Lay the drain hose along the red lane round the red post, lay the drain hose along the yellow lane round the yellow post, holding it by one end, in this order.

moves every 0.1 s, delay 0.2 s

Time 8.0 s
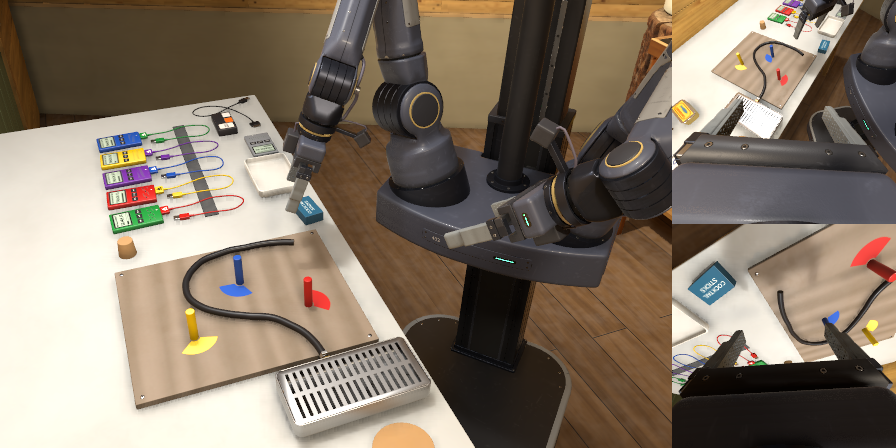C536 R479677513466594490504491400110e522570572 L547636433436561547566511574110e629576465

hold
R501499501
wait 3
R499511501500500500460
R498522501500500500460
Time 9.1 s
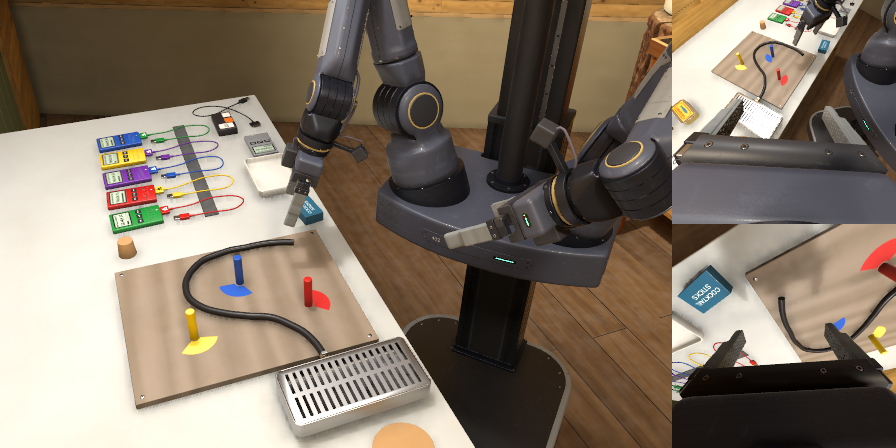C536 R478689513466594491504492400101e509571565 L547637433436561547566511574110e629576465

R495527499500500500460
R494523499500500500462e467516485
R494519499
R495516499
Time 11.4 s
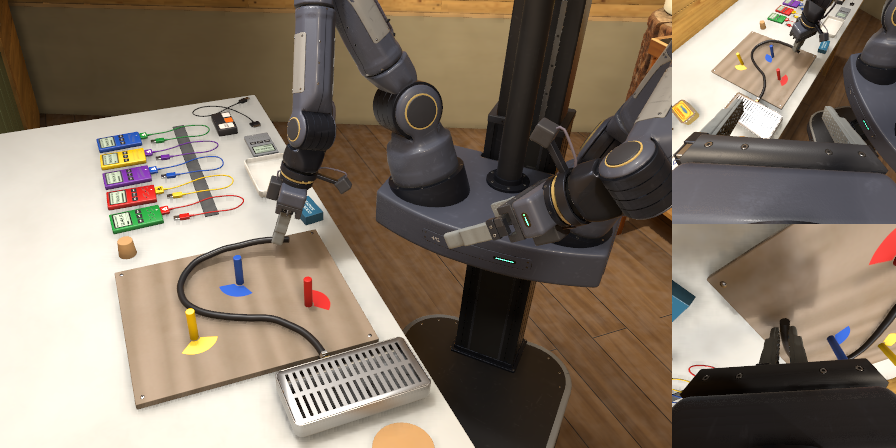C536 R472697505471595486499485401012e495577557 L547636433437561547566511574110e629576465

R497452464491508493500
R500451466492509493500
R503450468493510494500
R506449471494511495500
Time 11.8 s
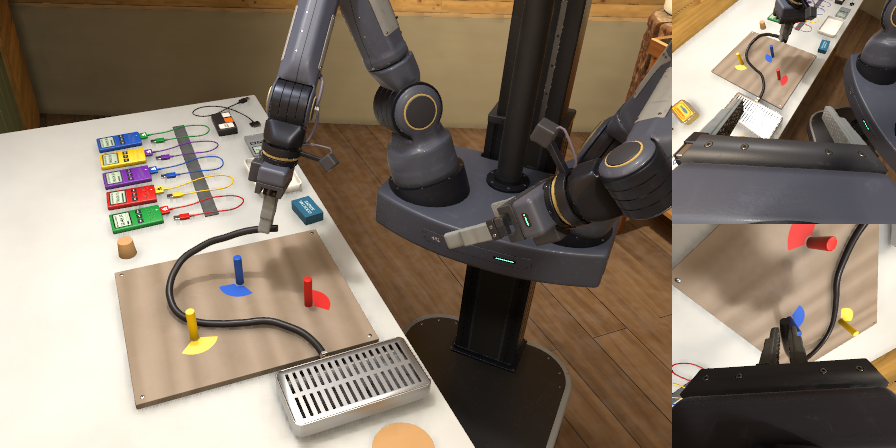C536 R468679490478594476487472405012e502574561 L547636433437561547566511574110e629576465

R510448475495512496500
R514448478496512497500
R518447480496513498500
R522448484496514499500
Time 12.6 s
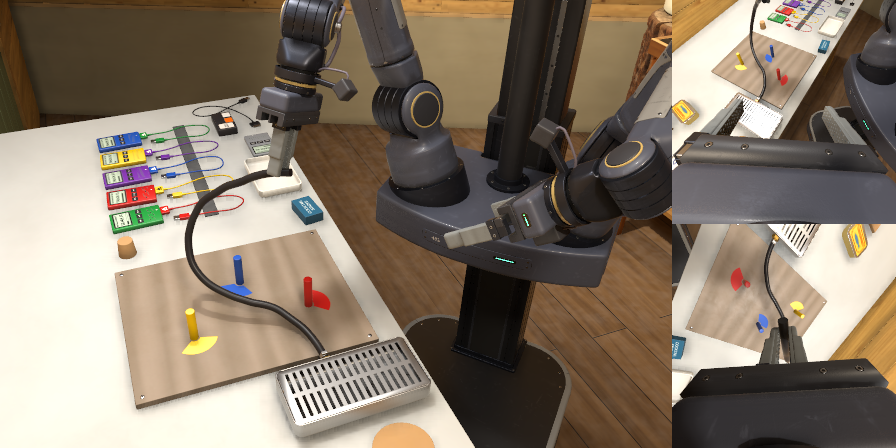C536 R479637470477592470453462420012e509571564 L547636433437561547566511574110e629576465

R539458497494514499500
R543459497493513499500
R547463497492512497500
R549466497492511495500
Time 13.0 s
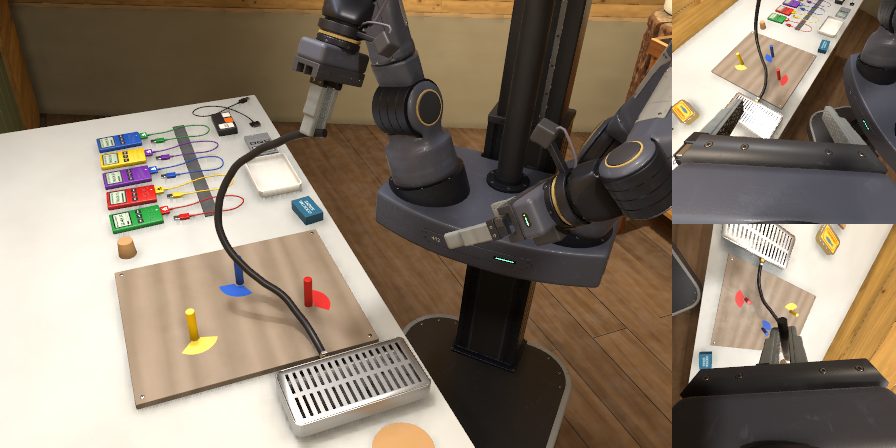C536 R496616468470589467437455437012e510571565 L547636433437561547566511574110e629576465

R552471496492510492500
R554476495493508489500
R552483495494507487500e488503474
R546489495496505487500e490503475
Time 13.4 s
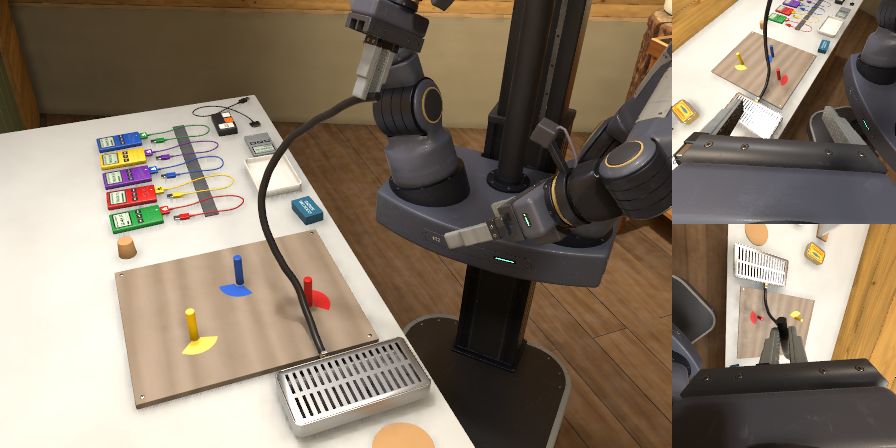C536 R516603466472588462425455452012e507571558 L547636433436561547566511574110e629576465

R528495497498503491500
hold
hold
hold
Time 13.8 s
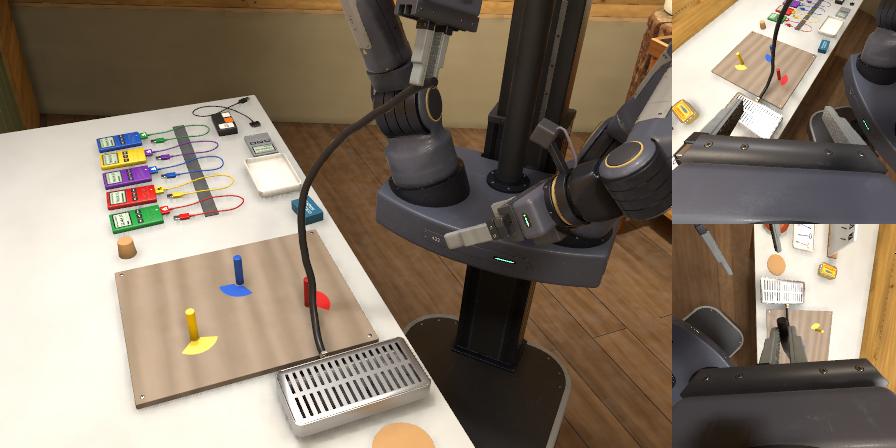C536 R532599464482590459416465459012e504572552 L547637433436561547566511574110e629576465

hold
R515500499500501495500
R530502498501503490500
R541508497502504486500
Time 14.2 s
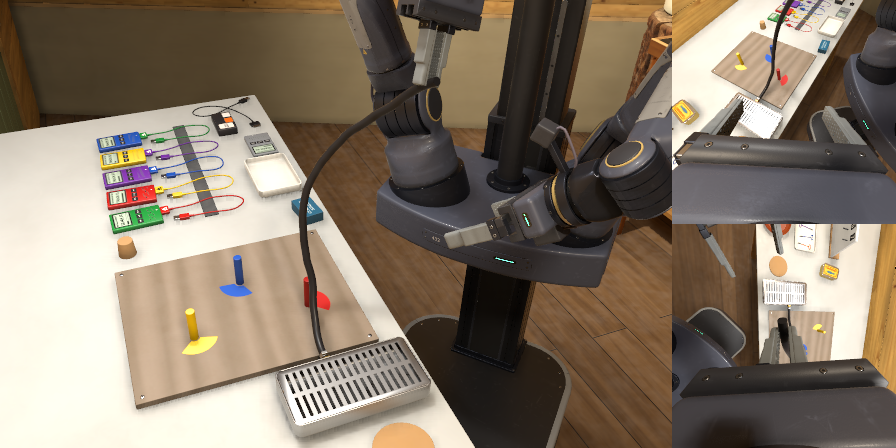C536 R531599464483590459416465459012e504572552 L547636433436561547566511574110e629576465

R545515497504505483500
R545525499506507482500
R539534501507509483500
R530544505508511485500
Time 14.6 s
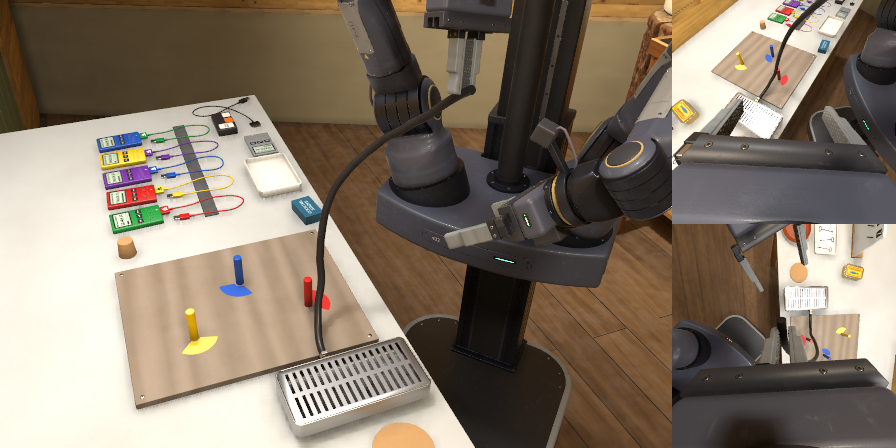C536 R546603463497593462409482463012e503573544 L547637433436561547566511574110e629576465

R521551508508513488500
R511556511508515491500
R504556513507515493500
R496556515505516495500
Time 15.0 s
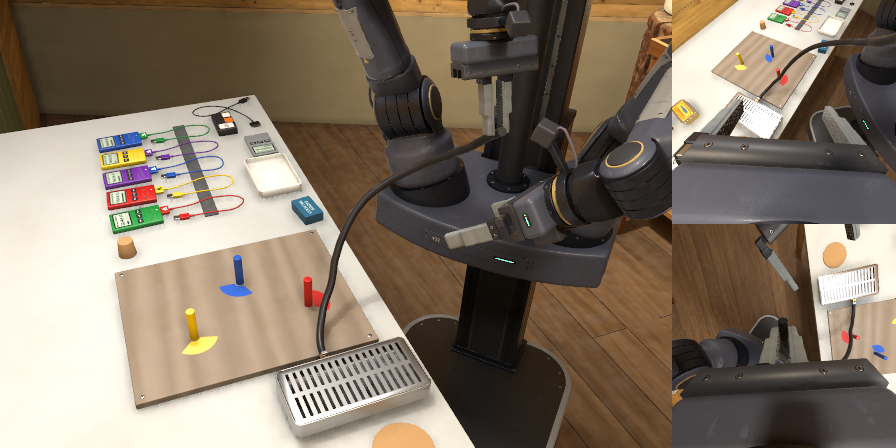C536 R559620464511595472403505477012e502574539 L547636433436561547566511574110e629576465

R490556515504516497500
R483554515503516500500
R478551514502515501500
R470549513500515503500
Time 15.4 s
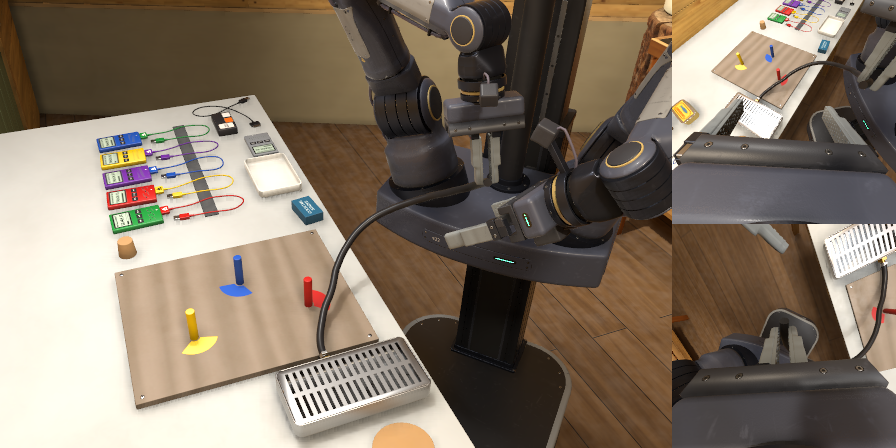C536 R557647469512597478401513503012e501574542 L547636433436561547566511574110e629576465

R462544511498515505500
R454530507497512509500
R445518503496510512500
R441501495495506514500
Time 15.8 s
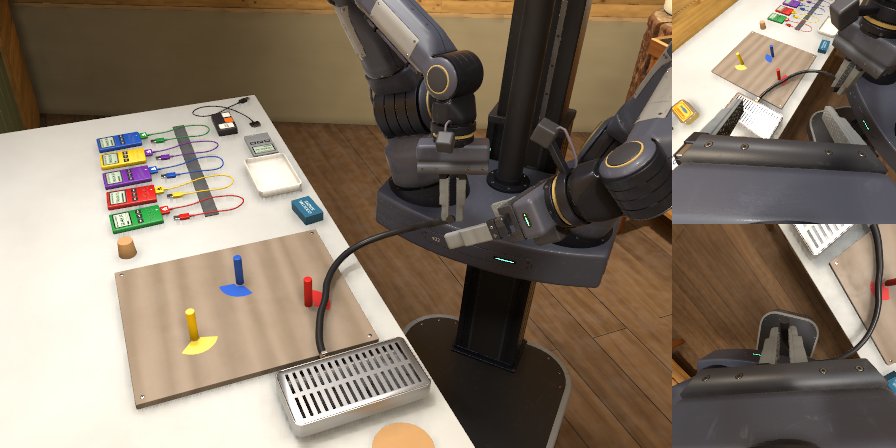C536 R546664473504597476403509521012e501574544 L547636433436561547566511574110e629576465

R441489490496503515500
R442480484497501515500
R446477480497500514500
R447477476497500512500
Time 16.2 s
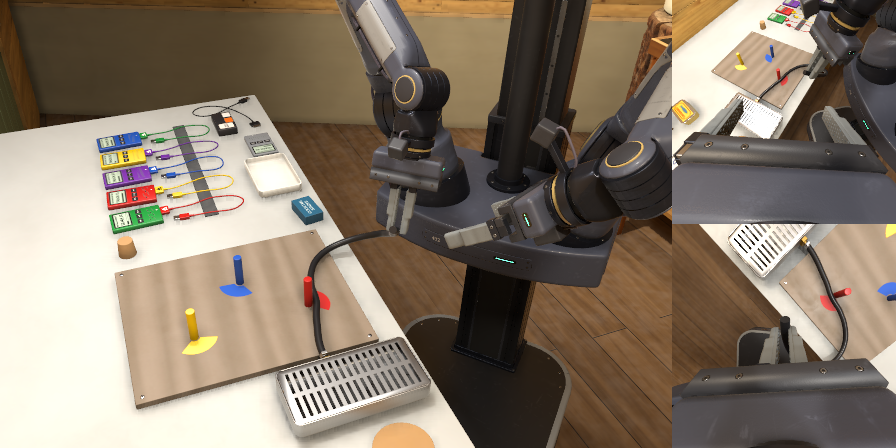C536 R523667472484594471405494531012e502573550 L547636433436561547566511574110e629576465

R448478472497500510500
R451481469497501508500
R453485467496502507500
R454490464495503505500
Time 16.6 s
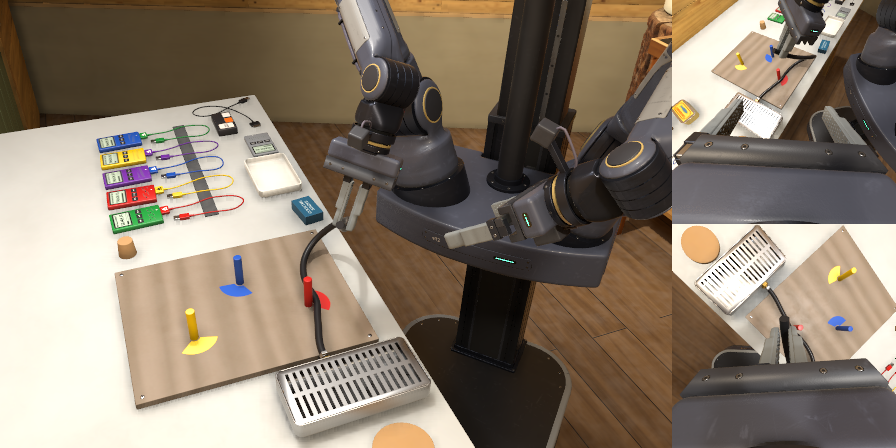C536 R501659462469590468407479531011e501573550 L547636433436561547566511574110e629576465

R455495462493504502500e480514476
R458500460492505499500
R460505458491506497500
R462511456490507496500
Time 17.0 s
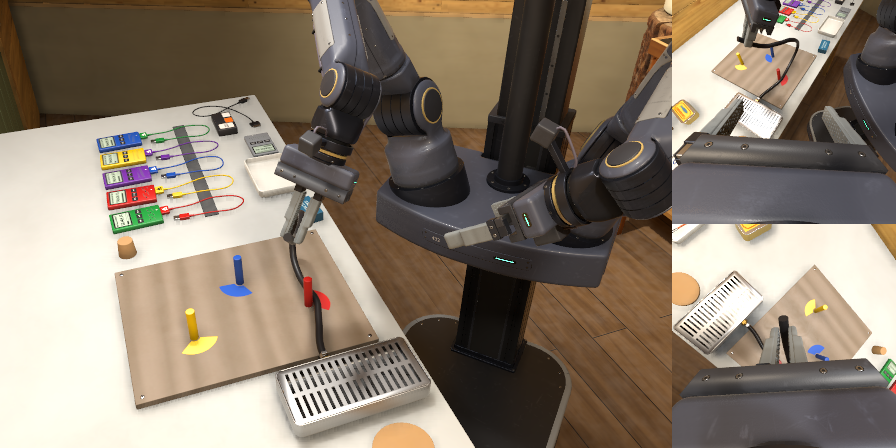C536 R481654447462585464410476537011e494578541 L547636433436561547566511574110e629576465

R463516457490508494500
R466519458489509491500
R466522459489510489500
R469524463489511488500
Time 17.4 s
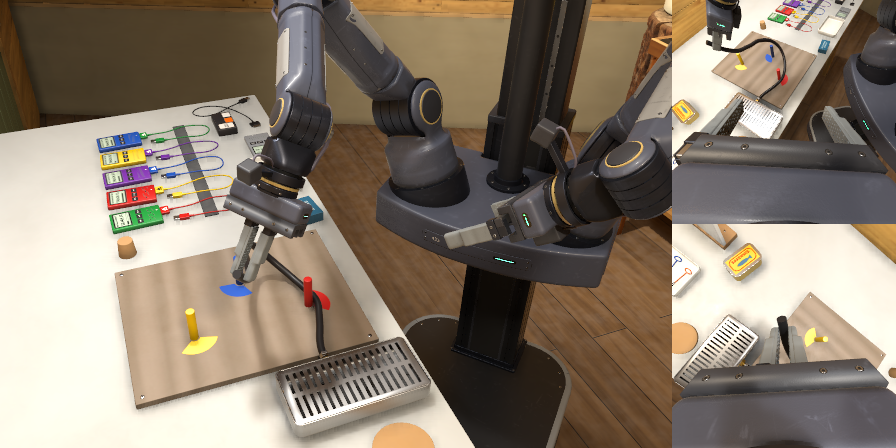C536 R465659429464583458413486547012e486586529 L547637433436561547566511574110e629576465

R470525467489512487500
R471525471489513486500
R472525475490513486500
R474524481491513486500
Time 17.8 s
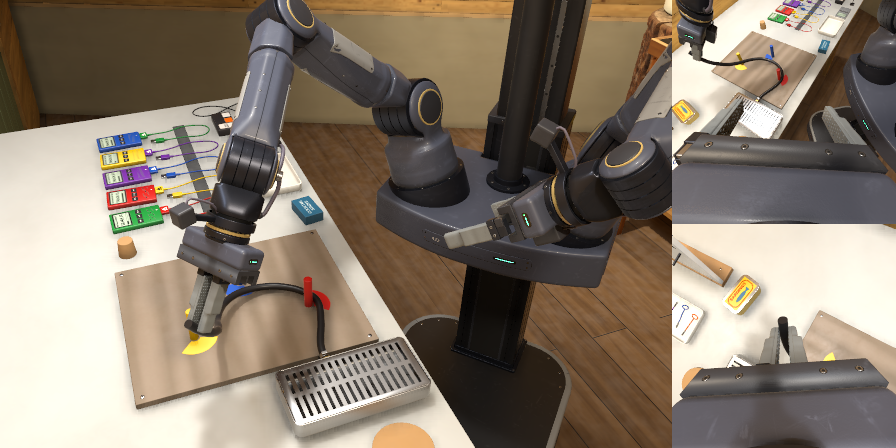C536 R451669414471582451421508561012e478600518 L547636433436561547566511574110e629576465

R475523487492513486500
R476521492493513486500
R477521496494513486500
R477520500494514486500
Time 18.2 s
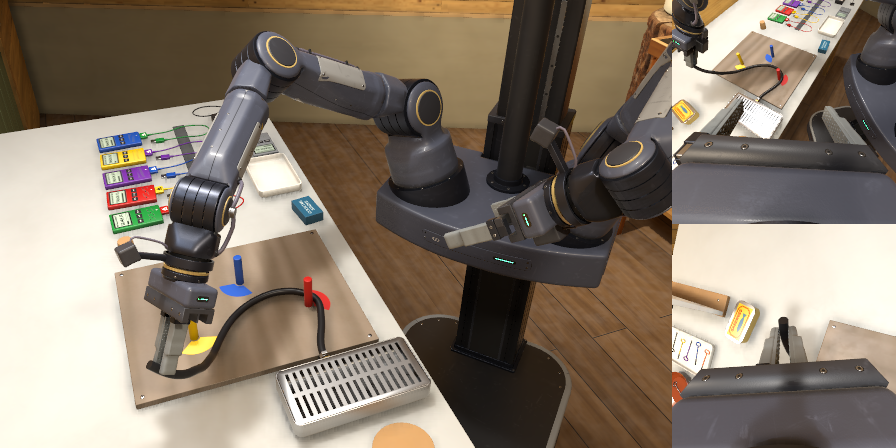C536 R439681405478581446440532573012e471617510 L547636433436561547566511574110e629576465

R478520505494515487500
R478518510494515487500
R478517515495515487500
R479516519496515486500
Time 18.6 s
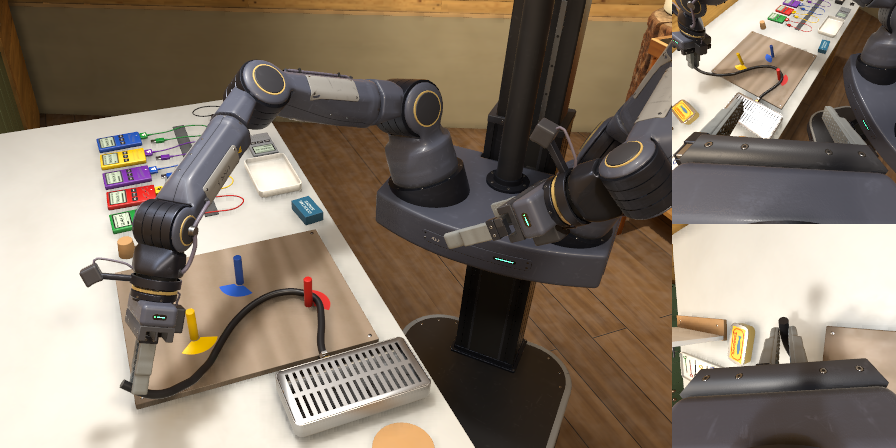C536 R430688405483581444460546579012e467625510 L547636433436561547566511574110e629576465

R480514522497515487500
R481514527498516487500
R480513532498516487500
R480511536499516488500
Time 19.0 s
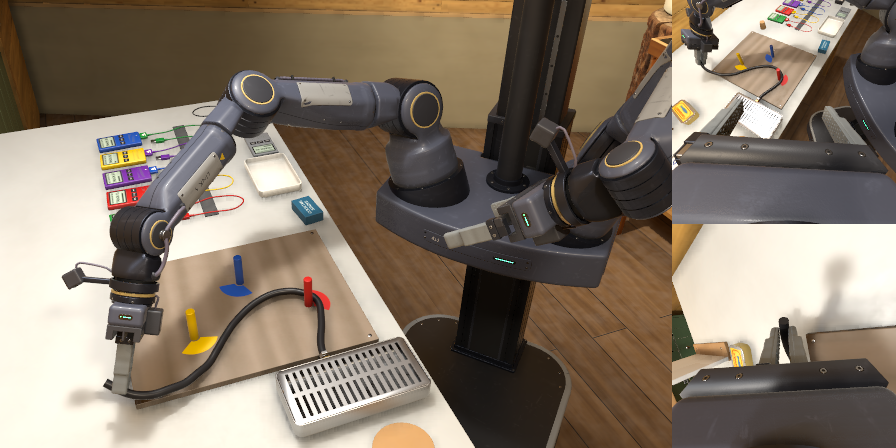C536 R421695412487581442487556582012e463630514 L547636433436561547566511574110e629576465

R481510540499516489500
R481509545499517489500
R481508548499517489500e490500534
R482506551500517489500
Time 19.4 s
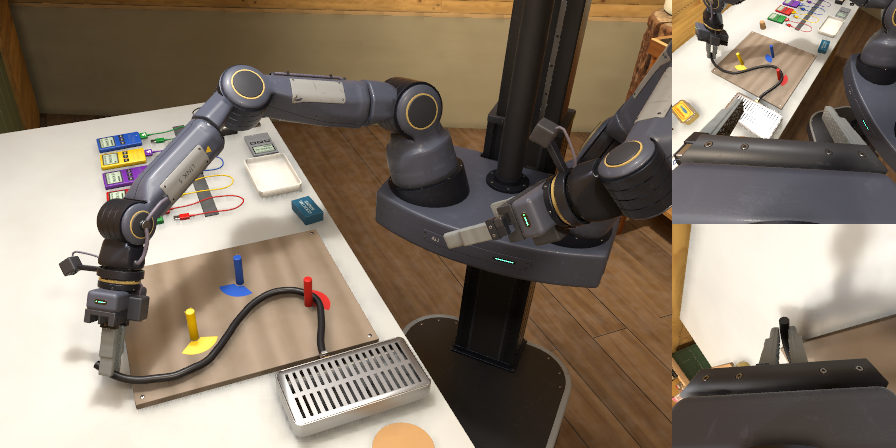C536 R412700426487582444516558580012e459631524 L547636433437561547566511574110e629576465

R483505551500516490500
R486502546500514492500e496497532
R489502539500511494500e497500528
R492501529500508496500e499499520
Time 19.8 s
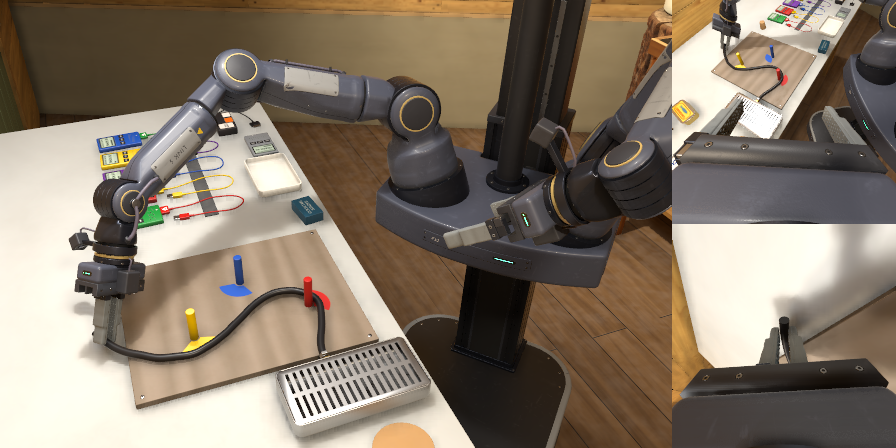C536 R404704446487583446543554572012e455629539 L547636433437561547566511574110e629576465

R494500523500507497500
R497499513
hold
hold
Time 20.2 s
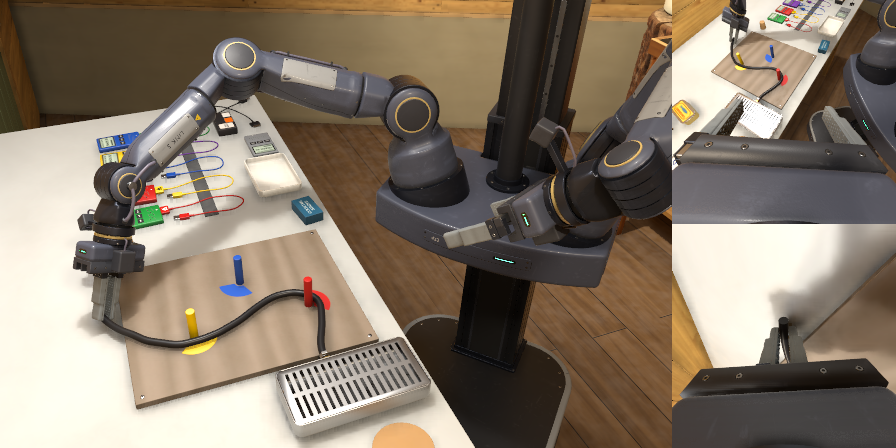C536 R400704459485584447557551565012e455628548 L547636433437561547566511574110e629576465

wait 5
R502499501500500500515
hold
hold
R501498500
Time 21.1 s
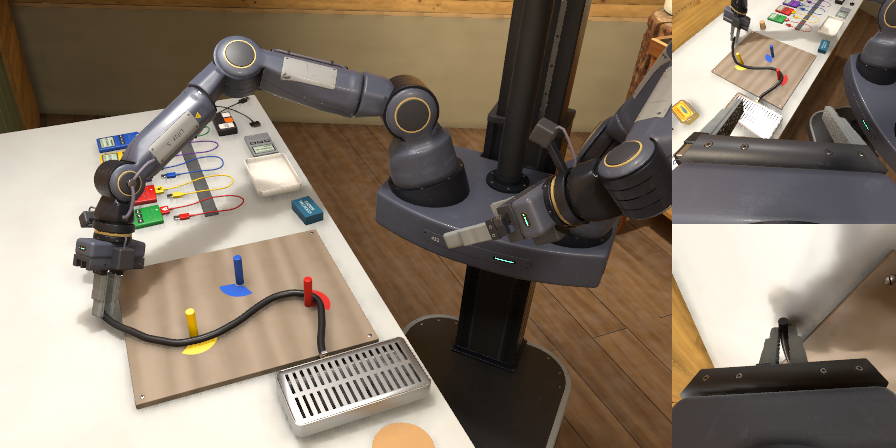C536 R400705461485584448557550565012e455628549 L547636433437561547566511574110e629576465

hold
hold
R501494502
R502486504
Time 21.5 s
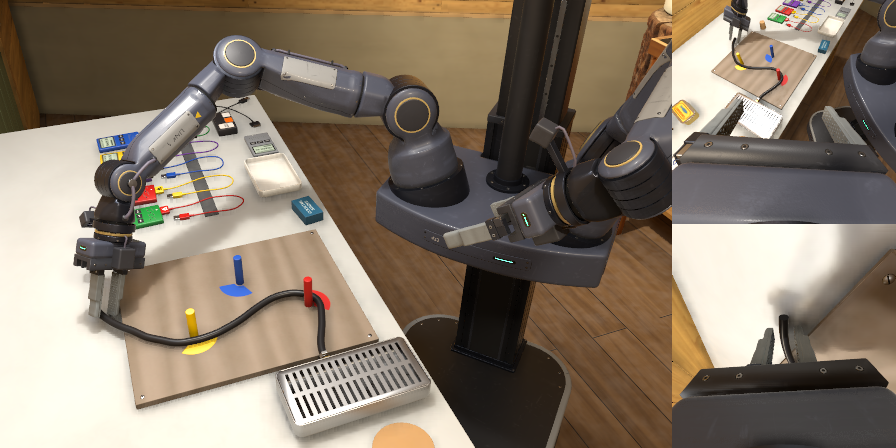C536 R400704461485584448557550565027e455628549 L547636433437561547566511574110e629576465

R503475507
R504466509
R504460510
R504458509
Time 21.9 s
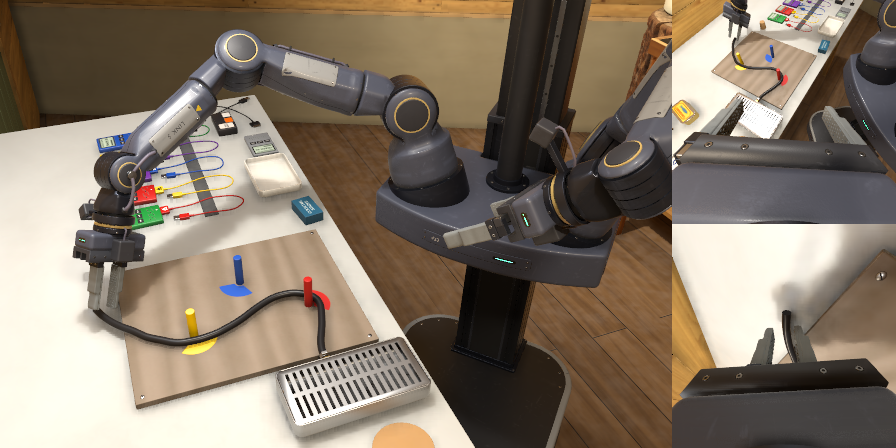C536 R400700462485584448557550565027e456625551 L547636433437561547566511574110e629576465

R504458508
R503458507e507486509
R503459506e506489508
R502466505e505491505
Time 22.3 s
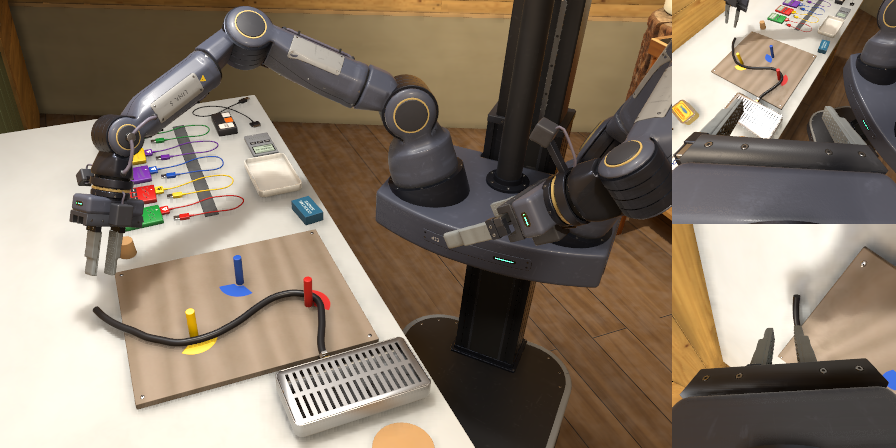C536 R401683466485584448557550565027e459615555 L547636433437561547566511574110e629576465

R502477503
R502489502
hold
R501499500
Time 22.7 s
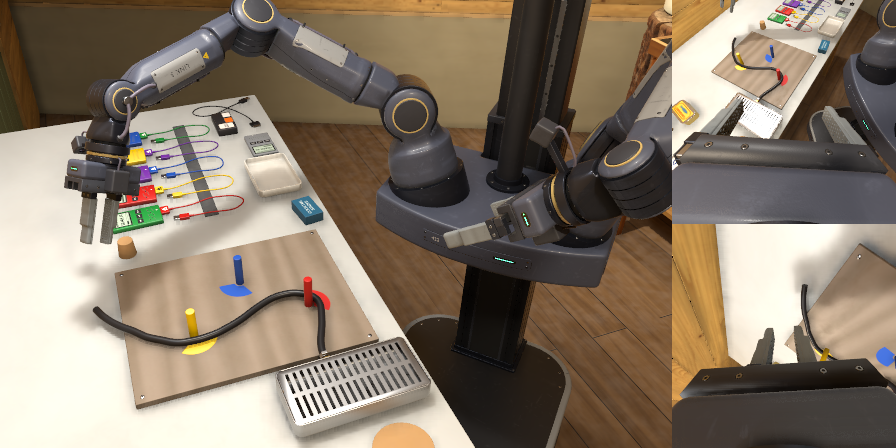C536 R402670468485584448557550564027e462611558 L547636433437561547566511574110e629576465

hold
hold
hold
hold
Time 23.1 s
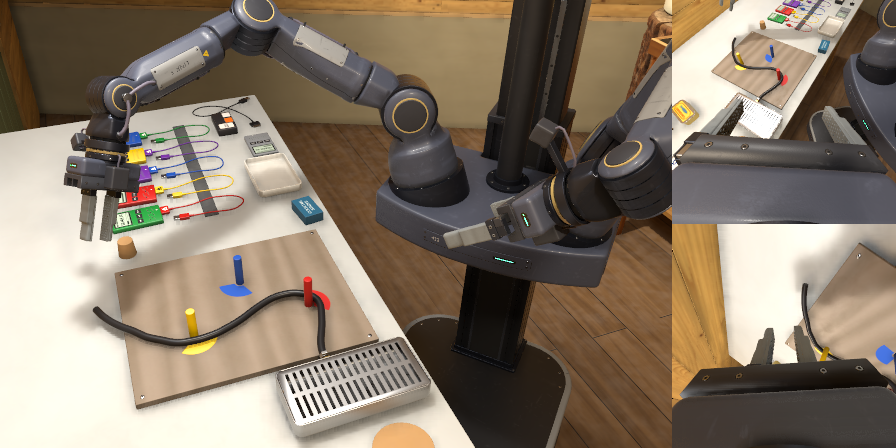C536 R402669468485584448557550565027e462610558 L547636433437561547566511574110e629576465

hold
hold
hold
hold
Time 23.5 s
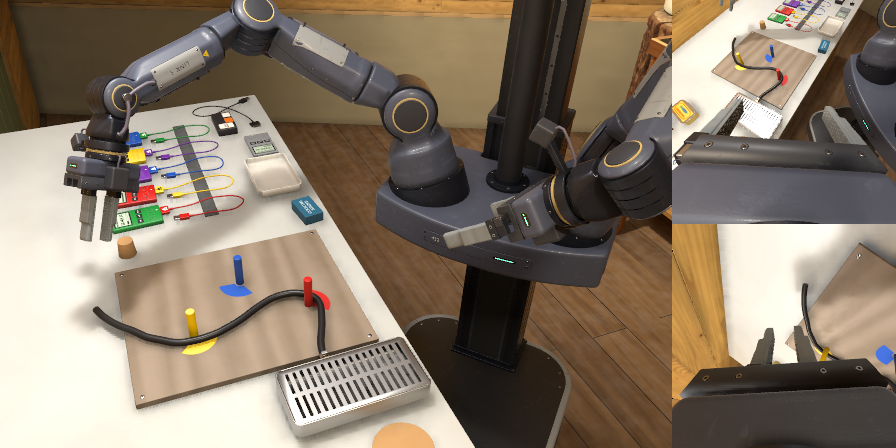C536 R402669468485584448557550565027e462611558 L547636433437561547566511574110e629576465

done
